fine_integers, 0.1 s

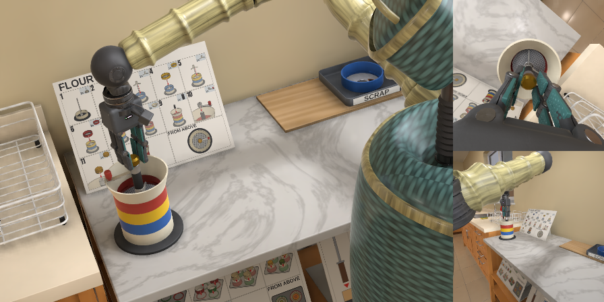R 780 -26 231, 0 0 -100, 31 95 0, 27. Camera -258 927 1208, 51 -63 -58, -82 -56 -11
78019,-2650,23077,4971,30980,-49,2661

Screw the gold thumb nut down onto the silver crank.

78012,-2599,23052,11689,29129,-59,2095
